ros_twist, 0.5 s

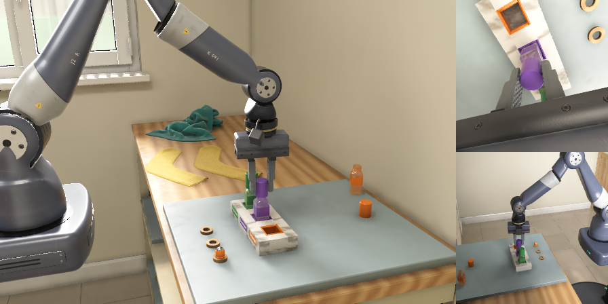R 540 -24 129, 1 0 -100, -99 16 -1, 28. Base. Camera 239 -863 497, 25 92 -31, 96 -27 -2

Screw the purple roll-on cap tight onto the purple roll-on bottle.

twist: {linear: {x: 0.001, y: 0.000, z: -0.002}, angular: {x: 0.01, y: 0.01, z: -2.23}}
gripper: {position: 0.000}
cmd_vel: {linear: {x: 0.000, y: 0.000}, angular: {z: 0.000}}
